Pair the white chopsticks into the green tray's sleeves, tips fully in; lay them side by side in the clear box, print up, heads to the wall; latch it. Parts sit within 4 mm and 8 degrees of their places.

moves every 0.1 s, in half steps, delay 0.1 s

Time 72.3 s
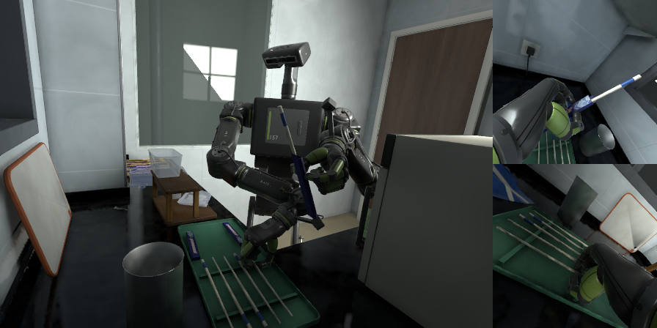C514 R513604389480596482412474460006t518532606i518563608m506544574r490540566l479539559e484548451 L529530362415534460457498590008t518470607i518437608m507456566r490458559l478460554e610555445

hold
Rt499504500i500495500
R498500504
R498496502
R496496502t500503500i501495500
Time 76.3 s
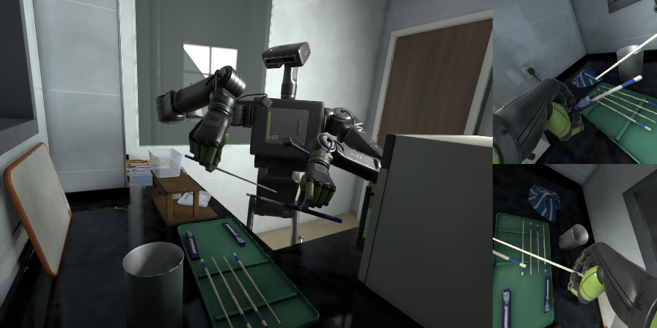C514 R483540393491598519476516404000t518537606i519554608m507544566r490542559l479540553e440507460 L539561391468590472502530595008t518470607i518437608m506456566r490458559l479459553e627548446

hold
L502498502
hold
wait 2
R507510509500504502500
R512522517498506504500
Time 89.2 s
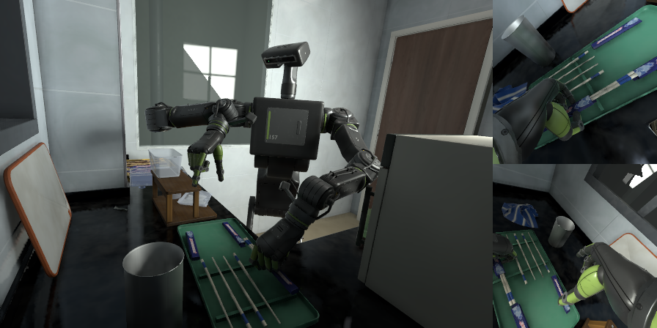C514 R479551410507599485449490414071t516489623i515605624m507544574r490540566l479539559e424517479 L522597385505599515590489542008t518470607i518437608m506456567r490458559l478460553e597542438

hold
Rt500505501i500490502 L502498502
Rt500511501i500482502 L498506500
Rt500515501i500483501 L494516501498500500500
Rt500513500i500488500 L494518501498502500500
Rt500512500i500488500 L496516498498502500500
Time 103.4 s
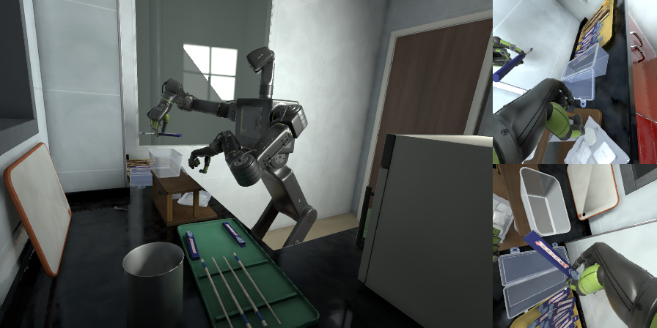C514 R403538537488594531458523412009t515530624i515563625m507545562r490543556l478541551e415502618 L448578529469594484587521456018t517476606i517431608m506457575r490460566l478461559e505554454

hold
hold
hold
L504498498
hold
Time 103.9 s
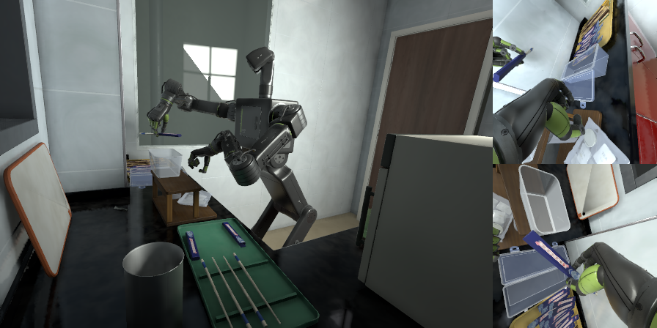C514 R402538538488594531458523412009t515530624i515563625m507545562r490543556l478541551e415502619 L448578530469594483587521456018t517476606i517431608m506457575r490460566l478461559e505554454

R502498502
hold
hold
hold
hold
R502532516502478498500
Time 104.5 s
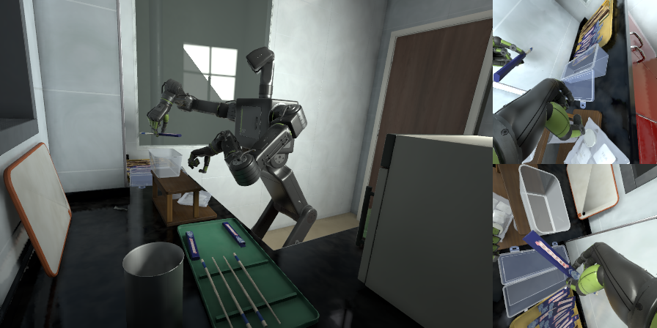C514 R402538538488594531458523412009t515530624i515563625m507545562r490543556l478541551e415502619 L447578530469594483587521456018t517476606i517431608m506457575r490460566l478461559e505554454

R498566534504456496500
R495578545504448496500
R492576543504446498500
R490574541504446502500
R486570540504446504500
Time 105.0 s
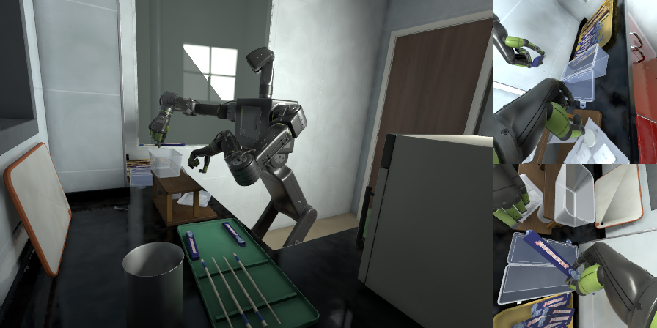C514 R399556548478594527498527404009t515530624i515563625m507545562r490543556l478541551e420511632 L447578530469594483587521456018t517476606i517431608m506457575r490460566l478461559e505554454

R482568540504446504500
R480566540502450504500
R485562532500462504500
R492554519500474504500
R497542508
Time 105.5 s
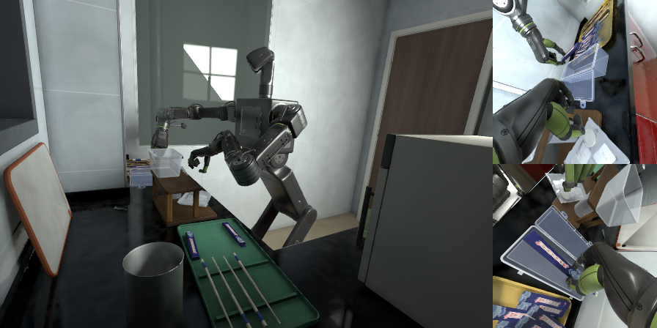C514 R394575557465592517537531412009t515530624i515563625m507545562r490543556l478541551e425516638 L447578530469594483587521456018t517476606i517431608m506457575r490460566l478461559e505554454

R500530502500496500500
R502518500e498498496
R504508500
hold
hold
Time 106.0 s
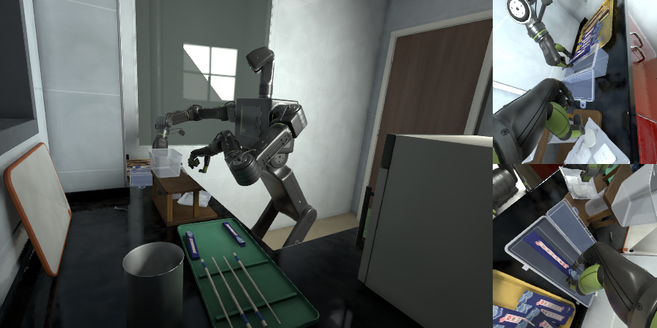C514 R393582558464592516540531414009t515530624i515563625m507545562r490543556l478541551e424516638 L447578530469594483587521456018t517476606i517431608m506457575r490460566l478461559e505554454

hold
hold
R502496498
hold
R502496498
hold
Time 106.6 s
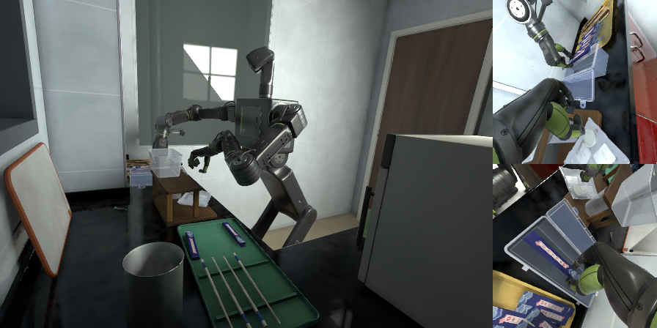C514 R393582558464592516540531414009t515530624i515563625m507545562r490543556l478541551e424517638 L448578530469594483587521456018t517476606i517431608m506457575r490460566l478461559e505554454

hold
R500510502498502504500
R496522504497502508500
R498528504
R502528502
R504526500500500502500
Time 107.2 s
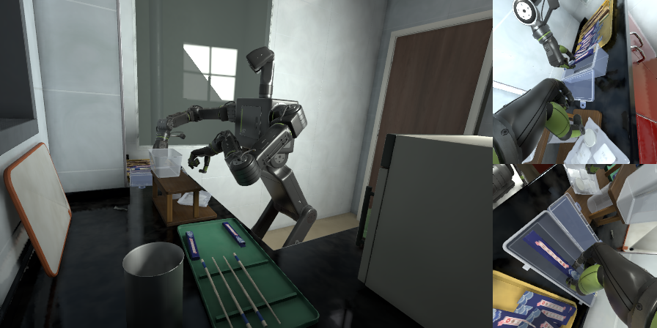C514 R392586558461591515538531413009t515530624i515563625m507545562r490543556l478541551e425518639 L448578530469594483587521456018t517476606i517431608m506457575r490460566l478461559e505554454

R504524500
R502514498
R502506500
hold
hold
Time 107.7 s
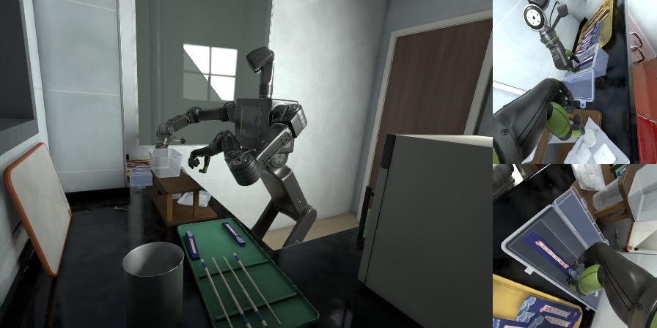C514 R392592558461591516538531413009t515530624i515563625m507545562r490543556l478541551e425519638 L447578530469594483587521456018t517476606i517431608m506457575r490460566l478461559e505554454

hold
R502508500
R504518502498500502500
R504520502
R502518500
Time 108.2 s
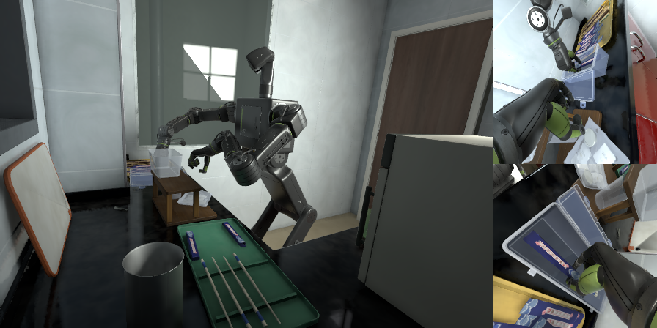C514 R392595559460590515538531413009t515530624i515563625m507545562r490543556l478541551e425520638 L447578530469594483587521456018t517476606i517431608m506457575r490460566l478461559e505554454

R502518500
R504514498
R504508500
hold
hold
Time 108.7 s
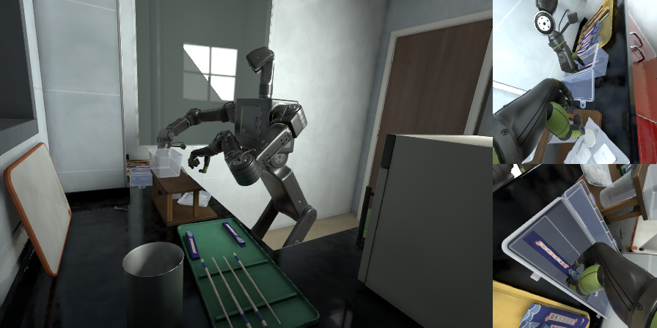C514 R393599559460590515538531413009t515530624i515563625m507545562r490543556l478541551e425522637 L447578530469594483587521456018t517476606i517431608m506457575r490460566l478461559e505554454

Rt502510497i501493498
Rt501508498i501495499
Rt500502500i500498500
Rt499498500i500501500
Rt499496500i500503500
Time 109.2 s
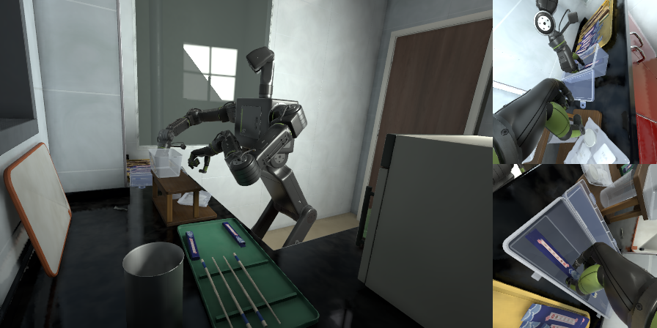C514 R393599559460590515538531413010t516529625i515564625m507545562r490543556l478541551e425522638 L448578530469594483587521456018t517476606i517431608m506457575r490460566l478461559e505554454

hold
Rt500497500m500500502r500499502l500499501
Ri500501500m500499504r500498504l500500502
Rt500498500m500499504r500498502l500500502
Rm500500502r500500502l500500501
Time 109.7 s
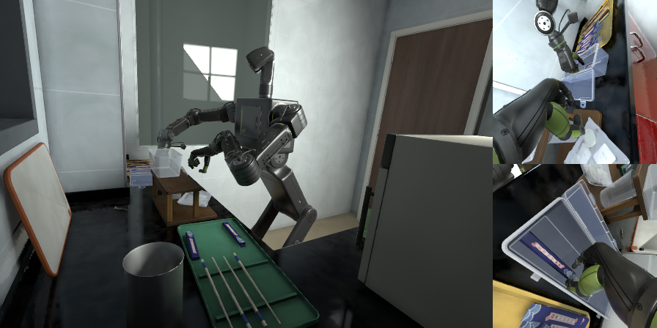C514 R393599559460590515538531413014t515526624i515567625m507544565r490541558l478541552e425522638 L448578530469594483587521456018t517476606i517431608m506457575r490460566l478461559e505554454

Rm500500501l500500501
hold
Rl501499501
R502498498t500498500
R498498498
R494498497t500499500
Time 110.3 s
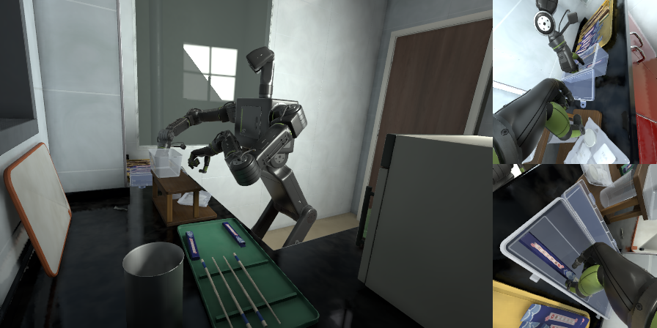C514 R392599558460590515538531413016t515525624i515567625m507544567r490542559l478540554e425522637 L448578530469594483587521456018t517476606i517431608m506457575r490460566l478461559e505554454

R493496495
R493496495
Rt500501500m500500502r500500502l500500502
Ri500501500m500499504l500500503
Rm500498504r500500503l500500503
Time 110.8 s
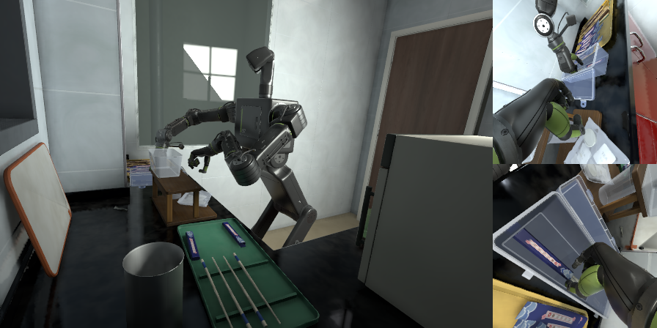C514 R390599558460590515538531413015t515525624i515568625m507543568r490542561l478540555e424522636 L447578530469594483587521456018t517476606i517431608m506457575r490460566l478461559e505554454

Rm500499504l500500503
Rr500500502
Rr500500502
Rt500504500i500495500m499501503r500498503l501499502
hold
Rt500504500i500495500
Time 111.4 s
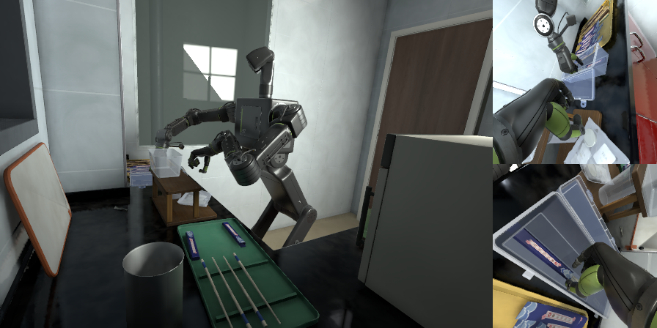C514 R390599558460590515538531413012t515527624i515566626m506543573r490541565l479539559e424522636 L447578530469594483587521456018t517476606i517431608m506457575r490460566l478461559e505554454

Rt499503500i500495500
Rt499503500i500495500
Rt500503500
Rt500503500
Rt501503499i501495498m500501499l500500499
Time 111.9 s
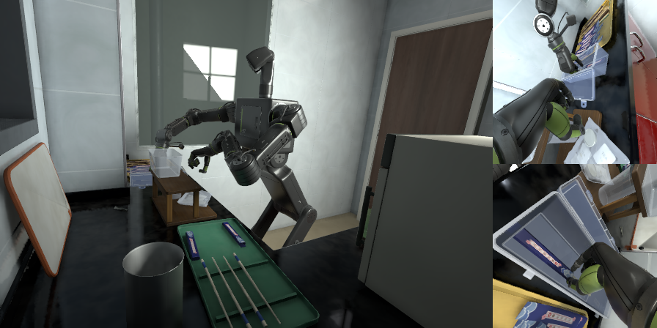C514 R390599558460590515538531413004t515532624i516559626m506543574r490540566l479539560e424522636 L448578530469594483587521456018t517476606i517431608m506457575r490460566l478461559e505554454

Rt500502500i500500499m500501500l500501500
Rt500502499i500497499m500500499
Rt501506499i501494499m500500497r500500498l500501498
R500498500504502498500t500507498i501492498r500500497
R498498502508502495500t500506498m500500497r500500497l501500497
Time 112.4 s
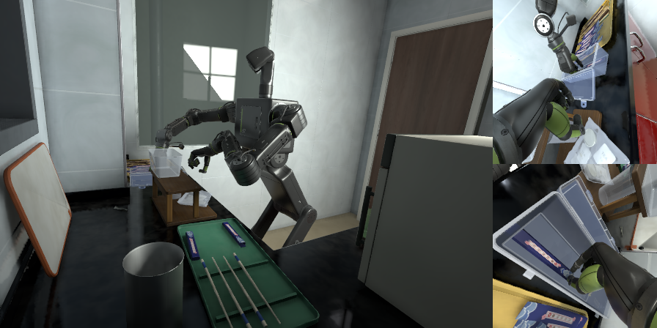C514 R390599558460590515538531413000t516537623i517554624m506544572r490540565l479540558e424522636 L448578530469594483587521456018t517476606i517431608m506457575r490460566l478461559e505554454

R498498502510500495500t499496502i499507502m500500502r500500502l500500501
R498498504510500495500r500500502
R498498504510502495500
R498498504510502495500m500500502r500501501l500499501
Rm500500501
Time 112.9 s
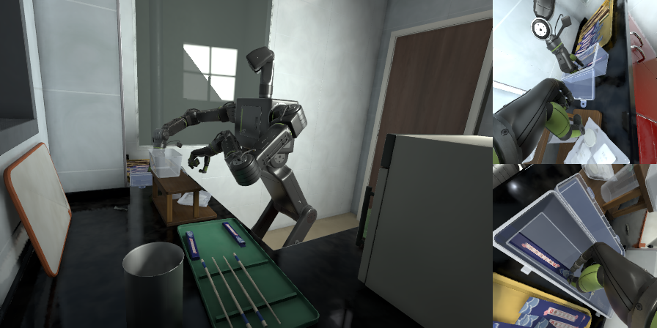C514 R390599559465591522538536415001t515535625i516558625m506544573r490540565l478540559e422522633 L447578530469594483587521456018t517476606i517431608m506457575r490460566l478461559e505554454

hold
hold
hold
R502490500t501502500i500499500
R502486500t500502500
R508486497494500497500
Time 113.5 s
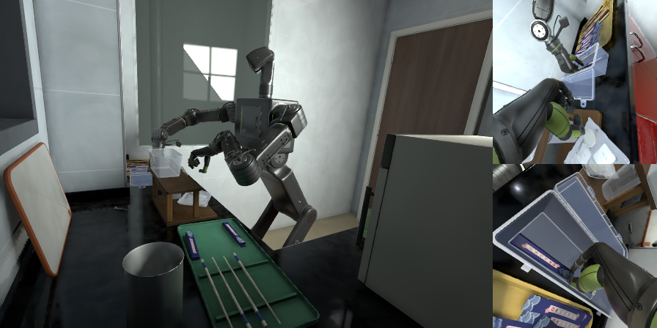C514 R389598559466591525538537416001t515535625i516558625m506544574r490541566l478539559e422522632 L448578530469594483587521456018t517476606i517431608m506457575r490460566l478461559e505554454

R512492497487500495500
R510498497490502497500
R504504498
R502508498500500500500
R502510500
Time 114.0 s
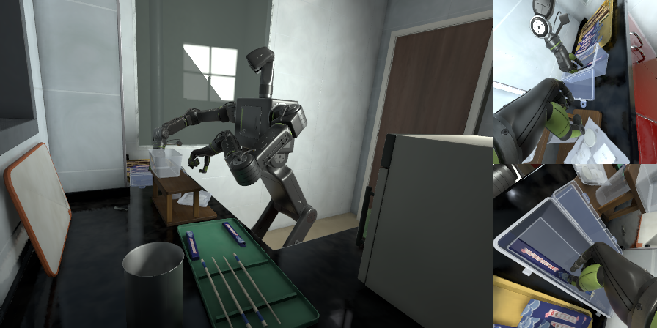C514 R391598559468593519538531413000t515536625i516558625m506544574r490541566l478539559e423522634 L448578530469594483587521456018t517476606i517431608m506457575r490460566l478461559e505554454

hold
hold
hold
R500498500
Rt501500499
R500498500
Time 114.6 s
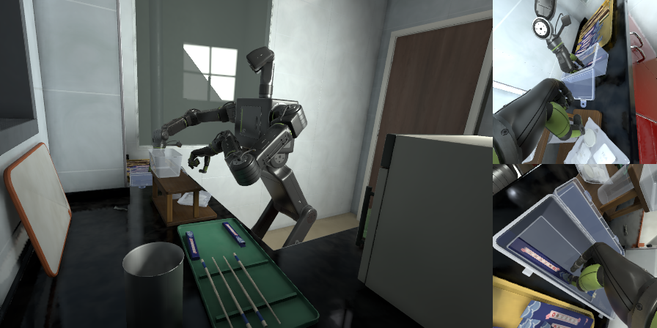C514 R390599559468593519539531413000t515536625i516558625m506544574r490541566l478539559e423523634 L448578530469594483587521456018t517476606i517431608m506457575r490460566l478461559e505554454

R500498500
hold
R502494500
R502490500
R502488500t500500501
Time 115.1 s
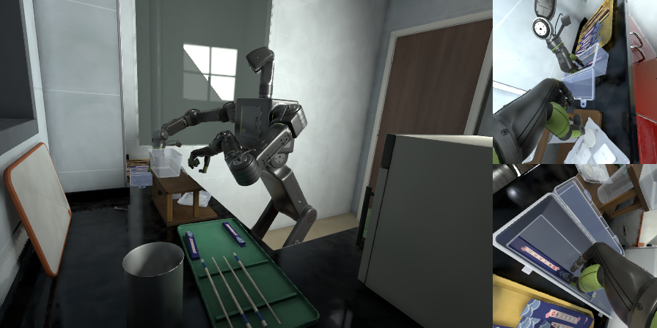C514 R390599559468593519539531413000t515536624i516558625m506544574r490541566l478539559e423523634 L447578530469594483587521456018t517476606i517431608m506457575r490460566l478461559e505554454

R504488500
hold
hold
hold
R502480498
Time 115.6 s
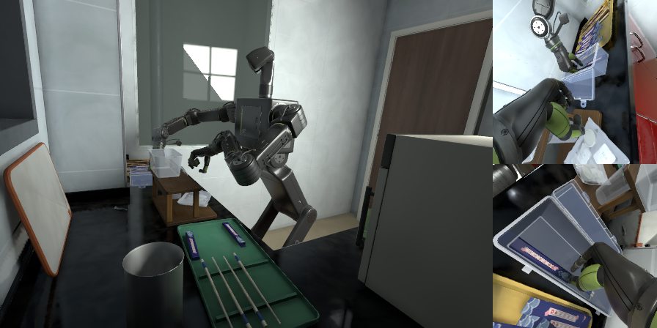C514 R390597559468593519539531413000t515536625i516558625m506544574r490541566l478539559e423522634 L448578530469594483587521456018t517476606i517431608m506457575r490460566l478461559e505554454

R503460494
R505444493e498476504
R506438495
R504438498
R504446496
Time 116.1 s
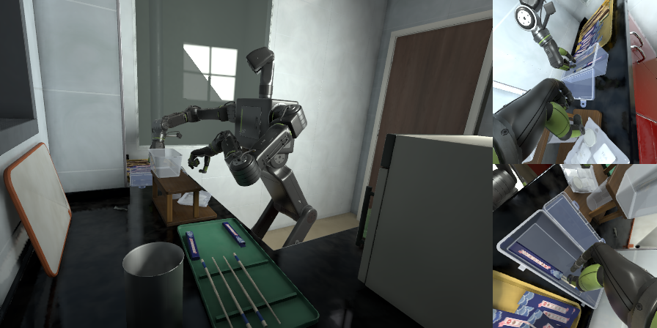C514 R391585558468593519539531413000t515536625i516558625m506544574r490541566l478539559e423518635 L448578529469594483587521456018t517476606i517431608m506457575r490460566l478461559e505554454

R504462496
R504480498
R502490500
hold
hold
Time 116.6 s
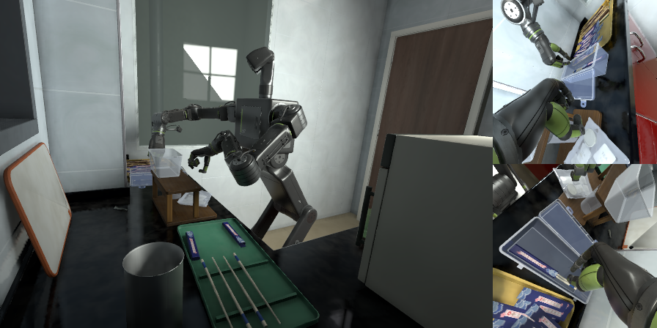C514 R391578557469593519539531413000t515536625i516558625m506544574r490541566l478539559e423516636 L448578530469594483587521456018t517476606i517431608m506457575r490460566l478461559e505554454

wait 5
Rt500499500i500502501
Rt499489502i498513503
Rt500475503i499523503
Rt500461500i498540498
Rt501467498
Rt500474495i501520496
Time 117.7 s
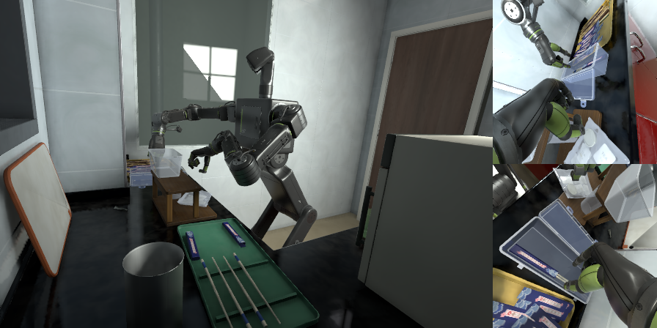C514 R391578557469593519539531413045t515506627i514590628m506544574r490541566l478539559e423516636 L448578530469594483587521456018t517476606i517431608m506457575r490460566l478461559e505554454

Ri501510497
hold
hold
hold
R512468479489518495500t500516501i500484500 L516478462510498497500
